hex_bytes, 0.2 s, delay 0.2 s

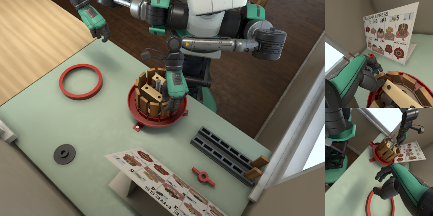R -222 703 750, 0 100 0, 77 0 -64, 21, tips 15 28 124, 23 64 125, 6 65 126, -10 40 66, -22 39 60. L 57 717 428, -18 98 -10, -37 3 93, 21, tips 15 -29 124, 24 -65 125, 6 -65 125, -10 -41 61, -22 -40 55. Base. Camera 895, 5 87 49, 100 -6 0

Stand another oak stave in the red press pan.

800800800800800800C7480080080080080080080080080080080080080080080071C68D7257D17988EEBEC8048157FF7FA7F48008007F48008017FB80E800800800800800800
